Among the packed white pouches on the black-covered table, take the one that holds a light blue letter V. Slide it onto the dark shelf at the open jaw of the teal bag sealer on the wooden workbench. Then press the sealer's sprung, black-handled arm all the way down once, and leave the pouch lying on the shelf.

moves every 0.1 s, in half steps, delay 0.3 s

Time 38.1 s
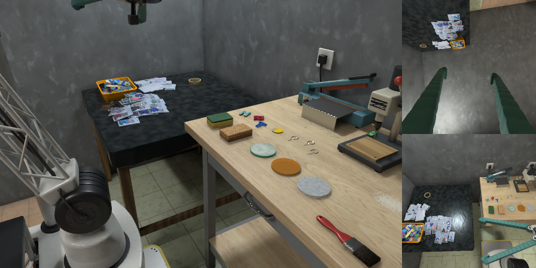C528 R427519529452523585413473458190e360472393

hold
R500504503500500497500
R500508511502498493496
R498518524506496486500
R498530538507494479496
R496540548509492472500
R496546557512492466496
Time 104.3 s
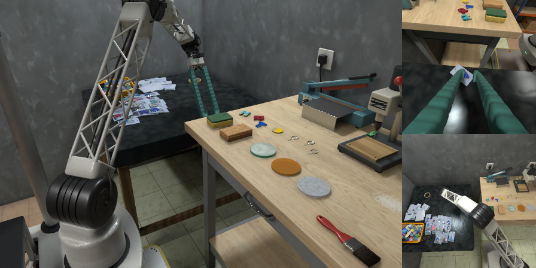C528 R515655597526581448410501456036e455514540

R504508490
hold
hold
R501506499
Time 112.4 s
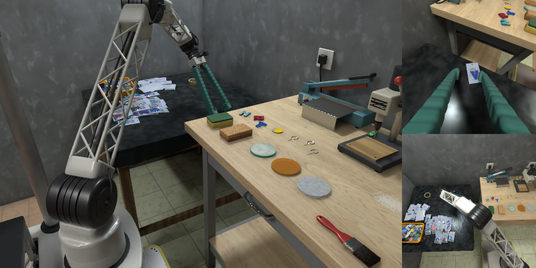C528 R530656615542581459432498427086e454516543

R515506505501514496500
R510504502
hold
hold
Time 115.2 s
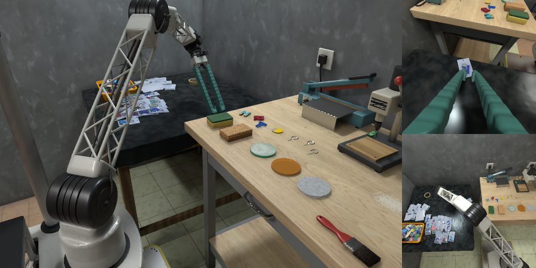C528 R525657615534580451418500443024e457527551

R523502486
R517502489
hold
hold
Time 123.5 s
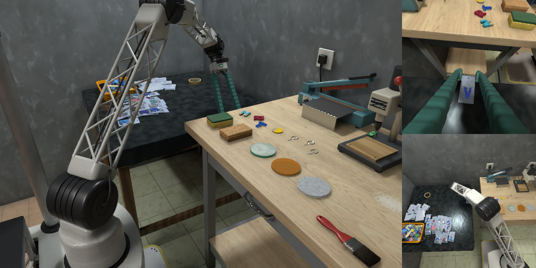C528 R543661590524584450410500457059e472516536

R499498501500500500510
hold
hold
hold
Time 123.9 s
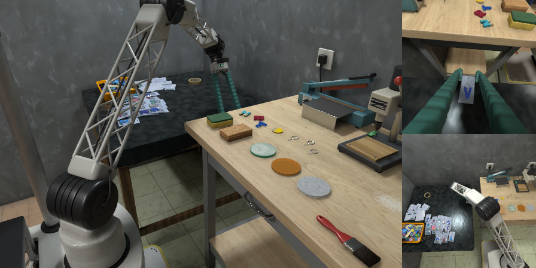C528 R543661590523583450410500457057e472516537

R497500500500500500495
hold
hold
hold
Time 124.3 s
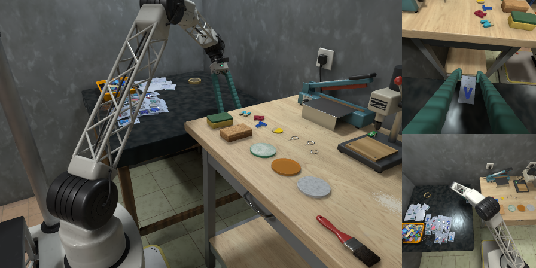C528 R544661590524583450410500457067e472516537

hold
R500500500500500500500
hold
hold
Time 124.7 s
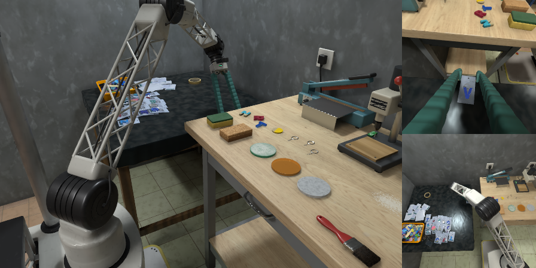C528 R543661590524583450410500457062e472516536

hold
hold
R500500500500500500494
hold
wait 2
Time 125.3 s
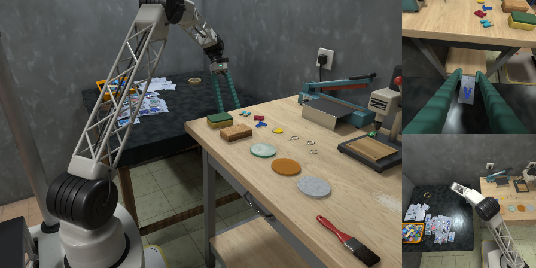C528 R543661590524583450410500456059e472516536

hold
hold
hold
hold
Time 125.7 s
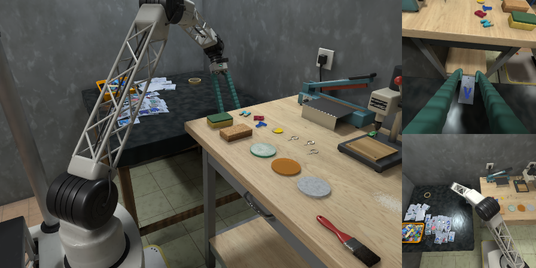C528 R543661590524583450410500456056e472516537

R501498499500500500496
R501498499500500500509
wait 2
R500500500500500500490
R500500500500500500510
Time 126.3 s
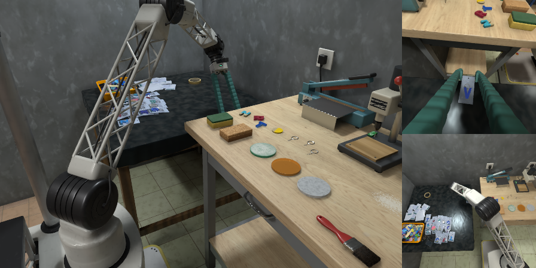C528 R543661590524583450410500456055e472516536

R500500500500500500490
R499500499500500500497
hold
R500498500500500500494
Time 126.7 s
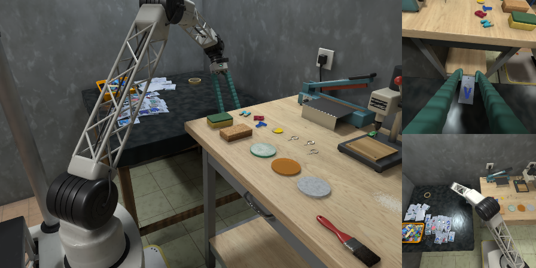C528 R543661590524583450410500456055e472516537

hold
R500500500
hold
hold
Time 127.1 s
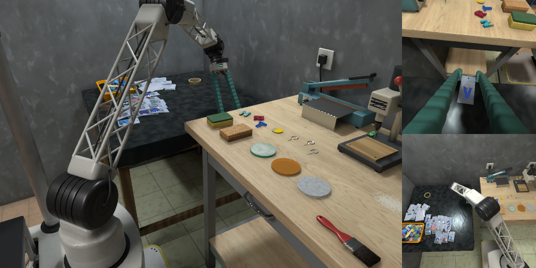C528 R543661590524583450410500456061e472516537

R501490499
R501476499500500500497
R500458500
R499448501
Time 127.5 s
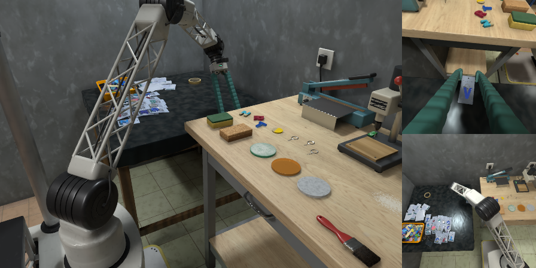C528 R543661590524583450410500456056e472516537

R497450503
R499462501
R500480500
hold
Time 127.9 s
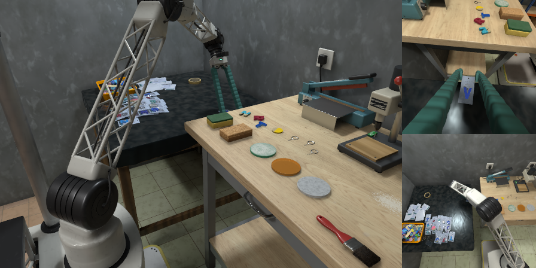C528 R543652590524583450410500456056e471514534

R500500500
hold
hold
hold
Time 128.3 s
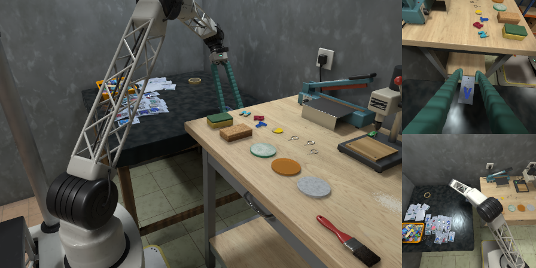C528 R543649590524583450410500456055e470512533

R501490499500498500500
R504476499501496501500
R506454497501492501500
R507434496503490503500
R506414494504486504500
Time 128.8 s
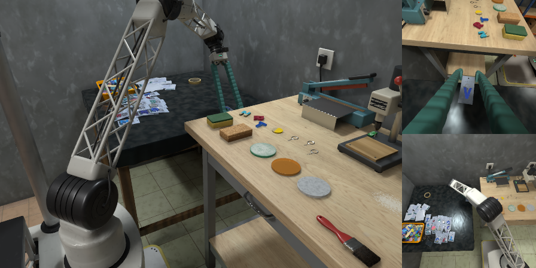C528 R543648590524583450410500456055e470512533

R510400493504482504500
R511394492504480504500
R517396489504480504500
R530406476504476504500
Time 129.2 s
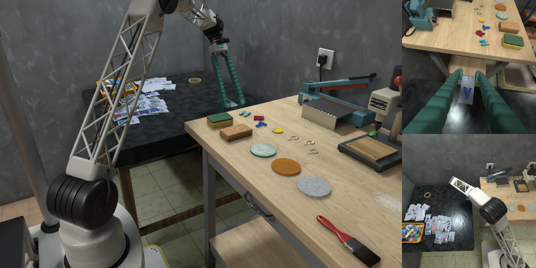C528 R544635590526585454414499449055e468505526

R545420463504470504500
R560444450504464504500
R570464443506462503500
R573474440506462503500
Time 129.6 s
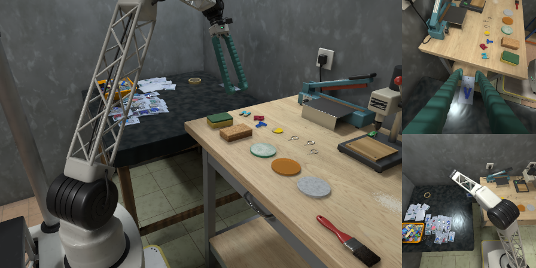C528 R548614587530587461423498436055e464494513

R573474440507462502500
R573476440506462500500
R573476438504462499500
R573476440504460496500
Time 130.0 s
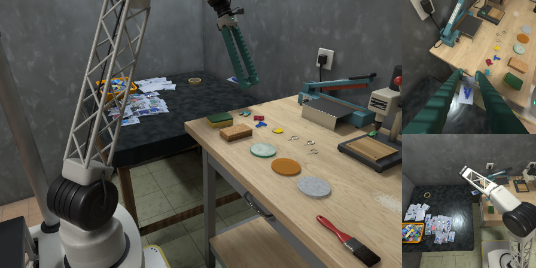C528 R562605576535590473442498418055e463483494

R573474440504460496500
R572474439504462496500
R575476439503462494500
R572474439503462492500
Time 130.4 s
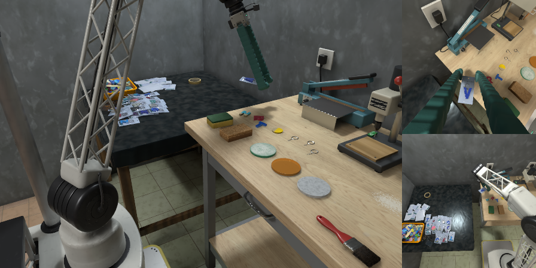C528 R578600563541590487467501405055e462474475

R573474440502462490500
R573476440502462490500
R573476440500462489500
R575474439502464487500
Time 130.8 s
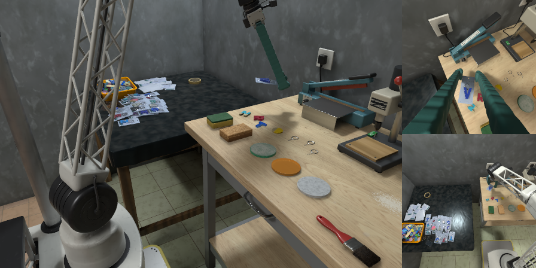C528 R593595551545589502495505400055e460469458

R572476439500464486500
R569476442500466486500
R563478447500468486500
R559480452500472486500
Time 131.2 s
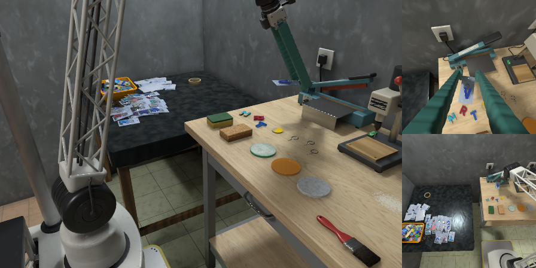C528 R608590538548586516523505403055e458466446

R553482457500476486500
R539486468499482487500
R526492478497490491500
R513496490499496496500
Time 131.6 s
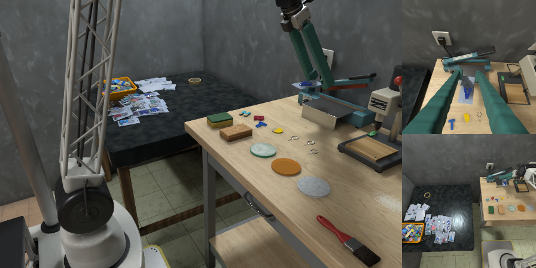C528 R622586527550582529546503411055e460465438

hold
hold
R499498499499500499500
hold
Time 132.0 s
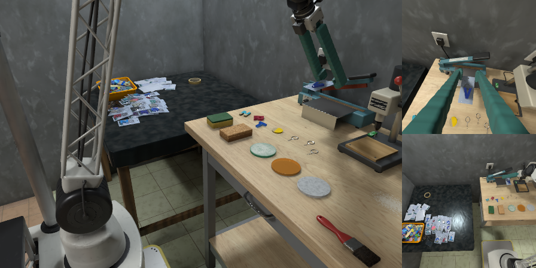C528 R628584522551579534554501416055e461465435

R500502500
R503514503501500499500
R507528504503500497500
R513548504503502494500
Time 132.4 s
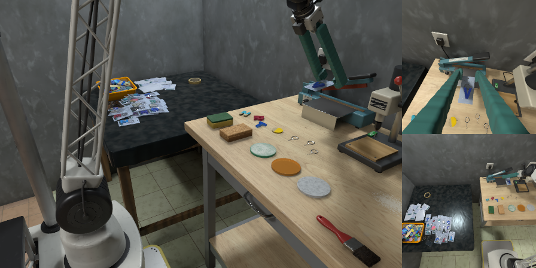C528 R628583521552579533554500416055e461465435

R518568507504502493500
R522582512506500492500
R529582516507500490500
R538564522506502492500
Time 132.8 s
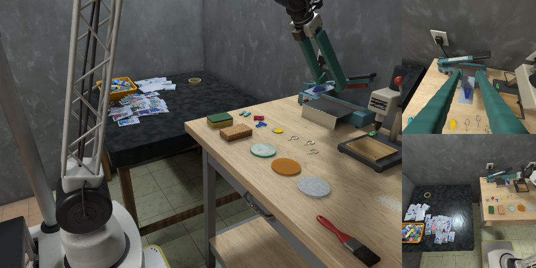C528 R629589522553577534554500416055e462465436

R545544526503502494500
R549524531
R546512531
R539502526
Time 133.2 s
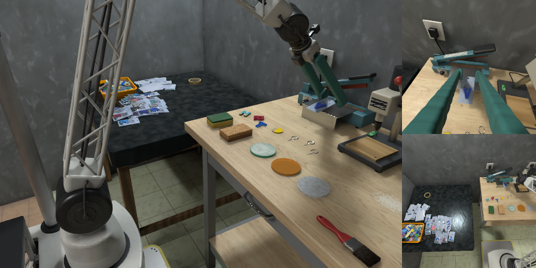C528 R636605526558572537553500415055e471468440

R531502520
R524500516
R517502512
R510500507
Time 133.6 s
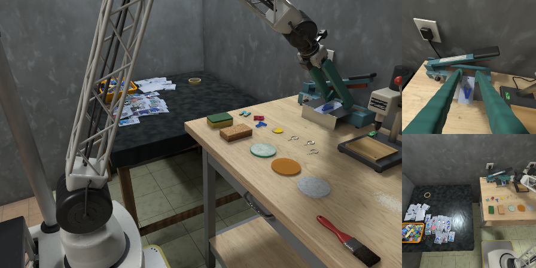C528 R645609531559572537553500415056e480472445

R503498503501500499518
hold
hold
hold
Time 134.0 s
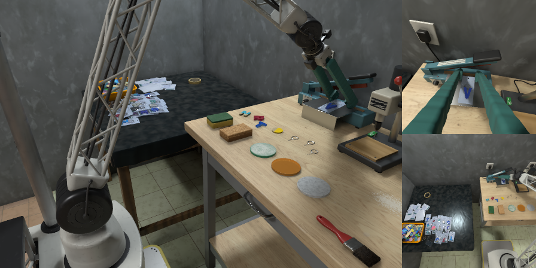C528 R649609534559572537553500415055e484474447

hold
hold
hold
hold
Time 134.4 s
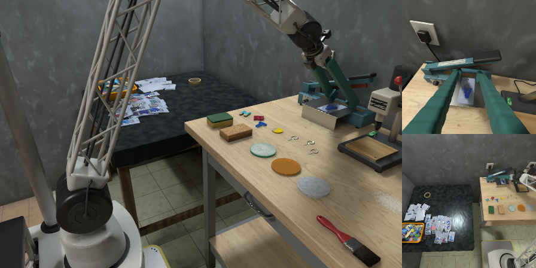C528 R649609534559572537553500415071e483474446

R492494494499500501500
R483488488497500503494
R465478478497500503500
R450476468497500506468
R431478458
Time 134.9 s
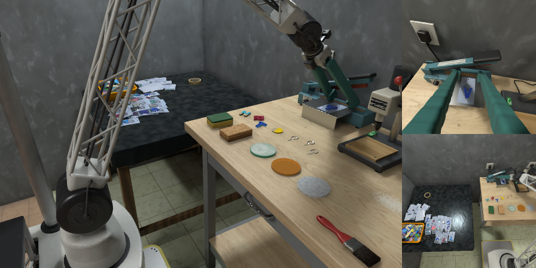C528 R649609534559572537553500415074e483473446

R423492455497500503460
R424498456499500501460
R433502462499500501461
R457512472
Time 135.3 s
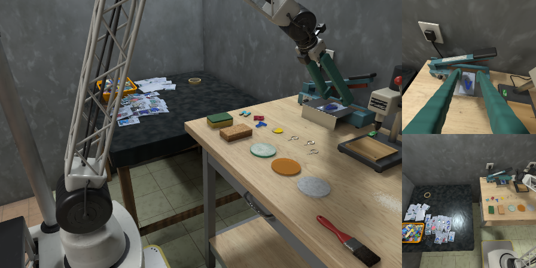C528 R638604527557574536553500415062e473469441

R479522487
R497526497
R507518504
R514510509
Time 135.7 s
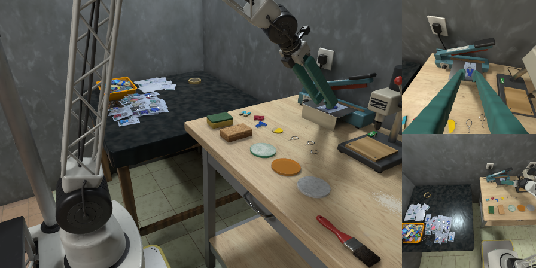C528 R625604520558573536553499415027e461465436

R520506512
R521500513
R522500515
R520500514
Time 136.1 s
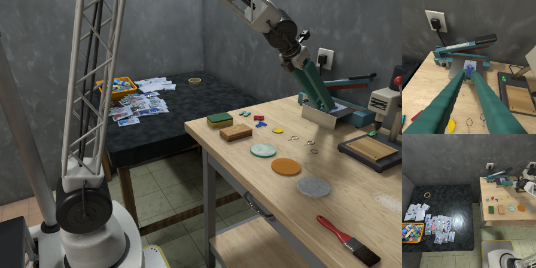C528 R626608520557574535553499415015e464466437

R517502512
R511502509
hold
R501502501
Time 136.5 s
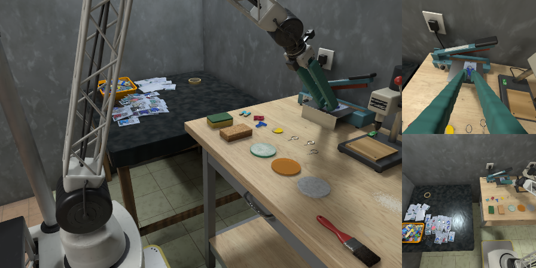C528 R630608523557574535553499415015e468467439

hold
hold
hold
R500490500
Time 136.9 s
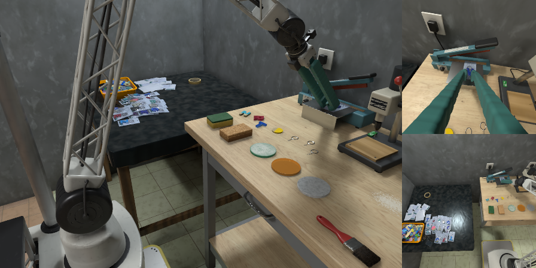C528 R631608524557574535553499415015e469468440

R501474499501500501497
R507446493500500503497
R513424490
R526408489499500501497
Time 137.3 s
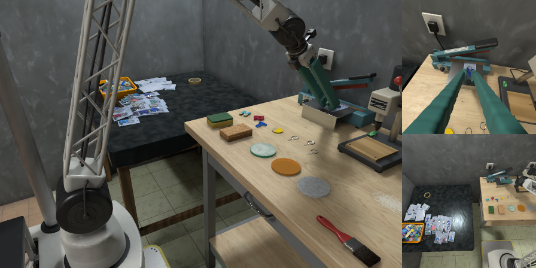C528 R632607524557574535553500415015e469468439

R536402488499500501488
R543400487499500501500
R544400491499500501500
R557412501
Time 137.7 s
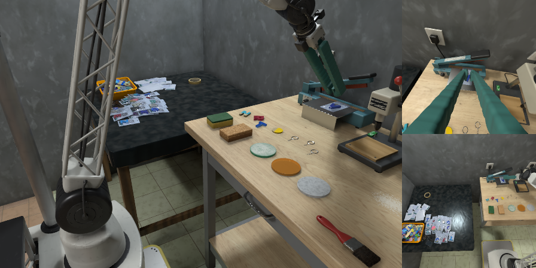C528 R635591522556575535553500415007e466466437

R572428514
R583464528
R581498535
R558534525
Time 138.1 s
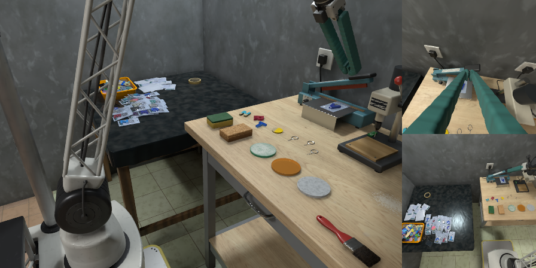C528 R646571521554577534553500415000e470467437

R530554505
R513562487501500496500
R513566482
R510566482
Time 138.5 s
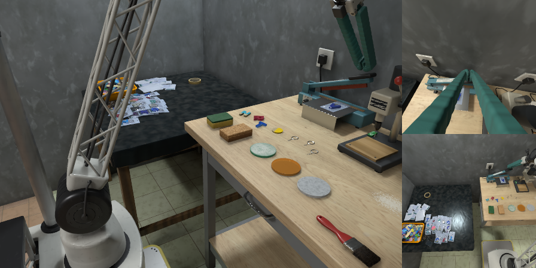C528 R660572526554577534553500415000e484473443

R509564486
R507554487
R506544492
R503530494
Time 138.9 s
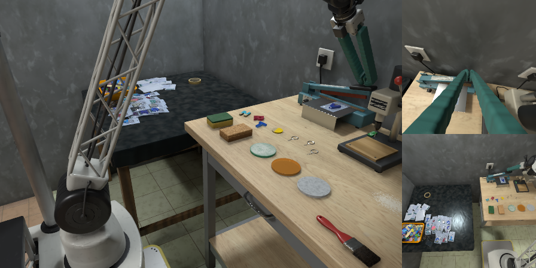C528 R662586522555576535554500416000e487474442

R501520496
R500514497
R501514499
R500514500
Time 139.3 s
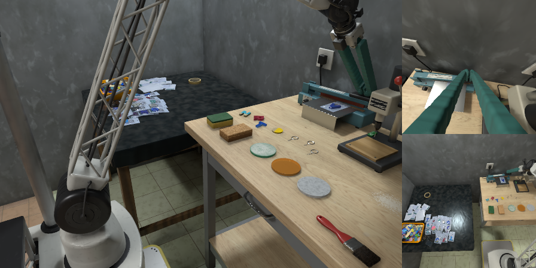C528 R663594521555576534554500416000e490475442

R500512500
R500512500
R501512499
hold
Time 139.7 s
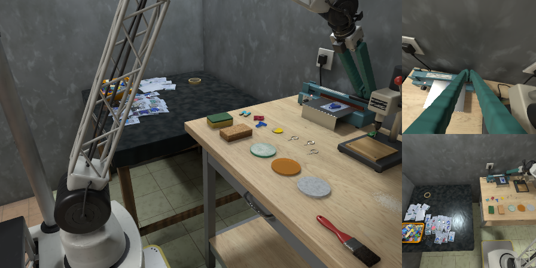C528 R663596521555576534553500415000e490476443

hold
R499502501
R497486506
R494460508
